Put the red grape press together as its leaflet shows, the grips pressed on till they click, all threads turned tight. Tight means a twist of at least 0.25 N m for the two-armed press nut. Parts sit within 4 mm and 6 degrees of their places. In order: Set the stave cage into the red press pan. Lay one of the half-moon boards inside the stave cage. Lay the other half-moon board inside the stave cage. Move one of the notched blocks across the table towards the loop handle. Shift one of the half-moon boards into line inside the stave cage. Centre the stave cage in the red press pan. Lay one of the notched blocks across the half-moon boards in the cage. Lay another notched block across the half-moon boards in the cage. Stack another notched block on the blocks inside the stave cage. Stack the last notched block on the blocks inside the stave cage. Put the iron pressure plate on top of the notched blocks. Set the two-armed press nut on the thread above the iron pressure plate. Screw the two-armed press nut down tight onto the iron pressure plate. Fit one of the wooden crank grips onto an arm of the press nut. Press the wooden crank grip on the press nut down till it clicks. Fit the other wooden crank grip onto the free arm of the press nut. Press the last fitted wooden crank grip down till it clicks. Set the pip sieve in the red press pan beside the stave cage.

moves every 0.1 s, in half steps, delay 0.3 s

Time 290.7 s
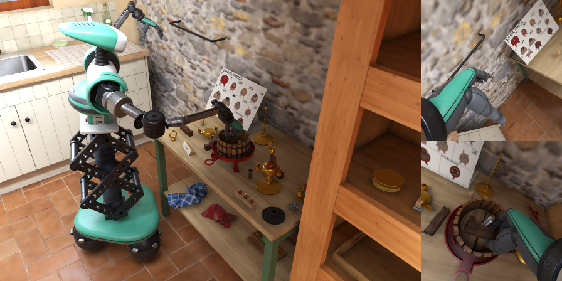C533 R523745641482598507587512548010t515530624i515566625m507545563r490543556l478542551e437694585 L404672816500600500405500469096t515512623i521394624m504394625r487393622l472396602e325686804

hold
hold
hold
R499502498
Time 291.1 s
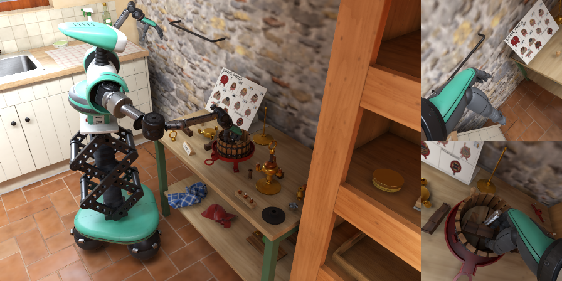C533 R523751641482598507587512548010t515530624i515566625m507545563r490543556l478542551e437696585 L404672816500600500405500469096t515512623i521394624m504394625r487393622l472396602e325686804

R501504497
R501512497500502500500
R500518500
R498524501
R498522501
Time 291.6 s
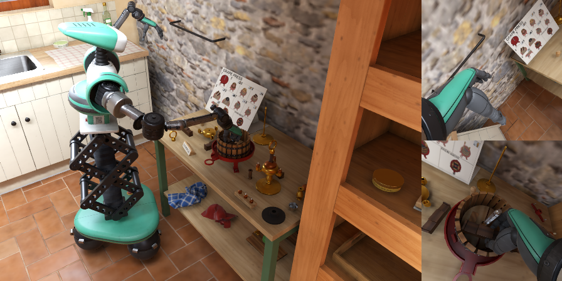C533 R523752641483598507587512548010t515530624i515566625m507545563r490543556l478542551e436696585 L404672816500600500405500469096t515512623i521394624m504394625r487393622l472396602e325686804

R499514498
R499506498
hold
hold
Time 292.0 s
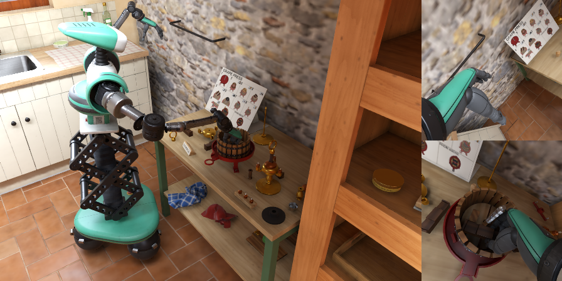C533 R522756641482598507587512548010t515530624i515566625m507545563r490543556l478542551e436698585 L404672816500600500405500469096t515512623i521394624m504394625r487393622l472396602e325686804

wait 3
R501500497
hold
R500500500502500499500
R500500500
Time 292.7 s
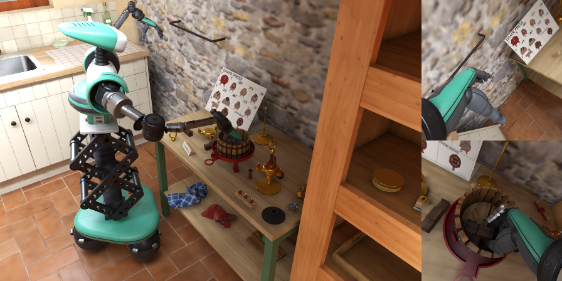C533 R522757641483598507587512548010t515530624i515566625m507545563r490543556l478542551e436698586 L404672816500600500405500469096t515512623i521394624m504394625r487393622l472396602e325686804

hold
Rt501512497i503485496
Rt500504499i501495499
Rt500499500i500501500
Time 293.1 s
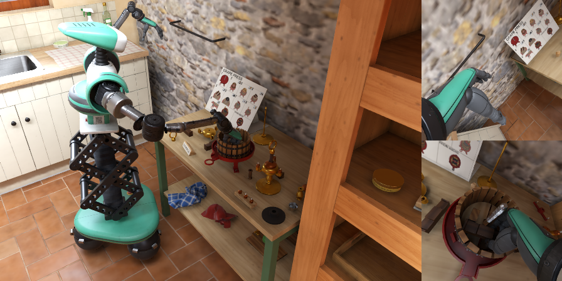C533 R523757641483598508587511548010t515530624i515566625m507545563r490543556l478542551e436698585 L404672816500600500405500469096t515512623i521394624m504394625r487393622l472396602e325686804

Rt500499500i499501500
Rt500498500i500502500
Rt500499500
R500496500
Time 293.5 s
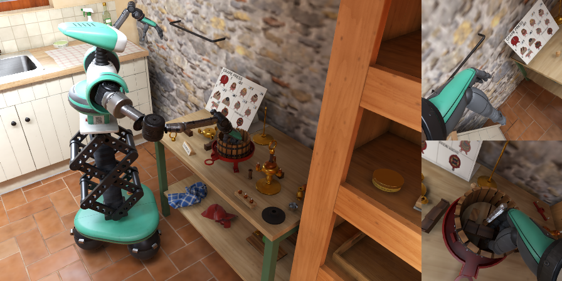C533 R523757641483598508587511548013t515529624i515568625m507545563r490543556l478542551e436698585 L404672816500600500405500469096t515512623i521394624m504394625r487393622l472396602e325686804

R499480498i500499500
R499456498i500498500
R500426500
R501402502t500497500i500501500m500500501
R501390502499500498500t500492500i500507500m500499505r500500503l500499501e502462493
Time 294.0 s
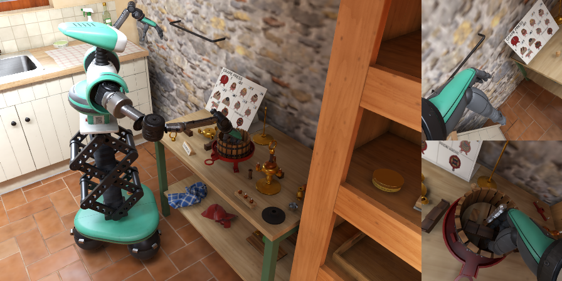C533 R523756641483598508587511548015t515528624i515569625m507545563r490543556l478542551e436697585 L404672816500600500405500469096t515512623i521394624m504394625r487393622l472396602e325686804

R500388500499502496500m500498507r500499504l501498505e502460493
R498390501500502494500t501494500m500498508r500498507l500498504
R494394506502502493500i500502500m499500506r500499504l501498506
R482400521501502491500m499501504r500500503
